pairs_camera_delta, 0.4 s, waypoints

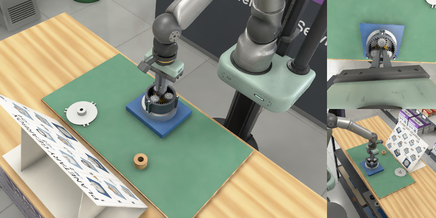R -7 -67 1019, -7 64 76, -81 -48 33, 9. Camera 866, 8 -64 -76

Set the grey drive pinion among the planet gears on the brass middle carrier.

position x=-1 y=+3 z=+5 rotation rx=-0.1 ry=+0.5 rz=+0.7 grip=-9
